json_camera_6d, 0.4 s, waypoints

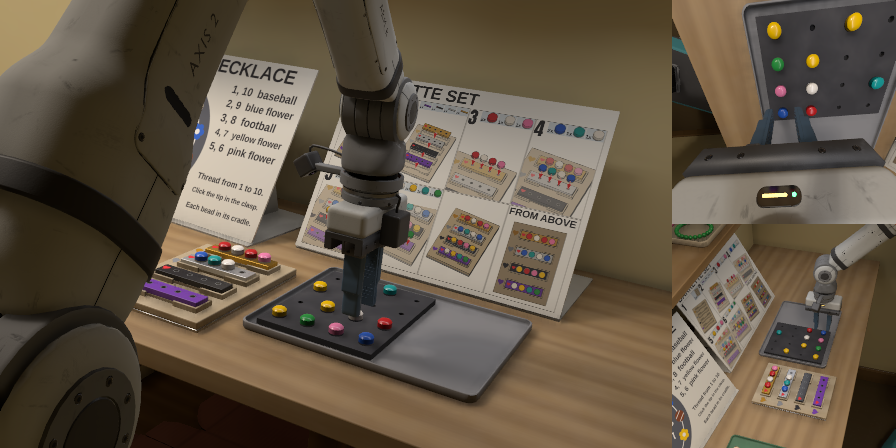R 27 87 891, -8 95 31, 48 -23 84, 29. Camera 419, 8 -95 -31
{"arm": {"position": [0.027, 0.087, 0.891], "rotation": [-0.871, -0.218, 0.439, 0.483, -0.231, 0.844], "gripper": 0.029}}

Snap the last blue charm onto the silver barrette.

{"arm": {"position": [0.037, 0.108, 0.887], "rotation": [-0.871, -0.215, 0.441, 0.484, -0.230, 0.844], "gripper": 0.029}}
